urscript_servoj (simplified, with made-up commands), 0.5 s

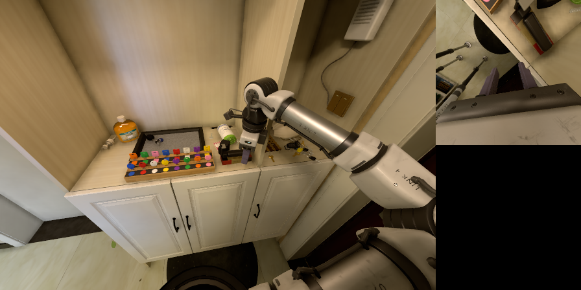R joints 90 105 -67 114 -68 100 -27, 606 -196 117, 8 1 -100, 84 -54 6, 43. Torso joints 689. Base. Head -12 38. Camera 254 -18 460, 77 -17 -61, -21 -98 0
servoj([1.5710, 1.8259, -1.1712, 1.9972, -1.1946, 1.7375, -0.4769])
rq_move(155)
set_torso([0.689])
set_base([0.000, 0.000, 0.0000])
set_head([-0.2116, 0.6620])

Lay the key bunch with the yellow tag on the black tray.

servoj([1.7967, 1.8071, -1.2425, 1.8934, -1.2396, 1.7357, -0.9199])
set_head([-0.2128, 0.6619])
